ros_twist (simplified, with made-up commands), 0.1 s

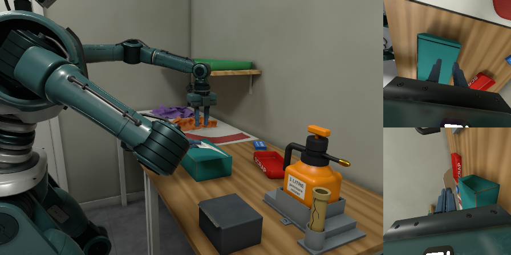R 467 -103 155, 98 -1 -21, -21 0 -98, 0. L 584 107 162, 0 0 -100, 100 -1 0, 28. Base. Camera 129 -842 442, 38 88 -28, 92 -40 0

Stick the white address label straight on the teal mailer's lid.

right_twist: {linear: {x: 0.090, y: 0.241, z: -0.005}, angular: {x: 0.00, y: 0.07, z: -0.01}}
right_gripper: {position: 0.000}
left_twist: {linear: {x: 0.000, y: 0.000, z: 0.000}, angular: {x: 0.00, y: 0.00, z: 0.00}}
left_gripper: {position: 0.028}
cmd_vel: {linear: {x: 0.000, y: 0.000}, angular: {z: 0.00}}
